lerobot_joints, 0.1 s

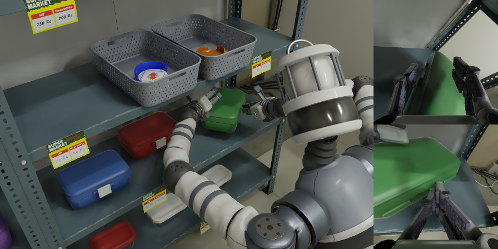R joints 147 55 79 126 36 79 78, 615 -230 87, 82 -14 -55, -6 -98 17, 0. L joints 131 8 95 57 117 17 6, 730 -137 121, 51 -83 -24, -55 -53 65, 69. Torso joints 52. Camera -116 599 834, 64 -48 -60, -61 -79 -2
{"right_j1.pos": 147.4, "right_j2.pos": 54.5, "right_j3.pos": 78.9, "right_j4.pos": 126.3, "right_j5.pos": 36.3, "right_j6.pos": 79.3, "right_j7.pos": 78.2, "right_grip.pos": 0, "left_j1.pos": 131.0, "left_j2.pos": 8.4, "left_j3.pos": 94.9, "left_j4.pos": 57.0, "left_j5.pos": 117.5, "left_j6.pos": 17.4, "left_j7.pos": 6.4, "left_grip.pos": 57, "t1.pos": 52.3}

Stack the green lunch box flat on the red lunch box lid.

{"right_j1.pos": 149.0, "right_j2.pos": 46.8, "right_j3.pos": 80.8, "right_j4.pos": 120.2, "right_j5.pos": 39.4, "right_j6.pos": 78.4, "right_j7.pos": 76.5, "right_grip.pos": 0, "left_j1.pos": 131.9, "left_j2.pos": 12.5, "left_j3.pos": 97.9, "left_j4.pos": 58.4, "left_j5.pos": 118.4, "left_j6.pos": 21.2, "left_j7.pos": 6.1, "left_grip.pos": 55, "t1.pos": 52.1}
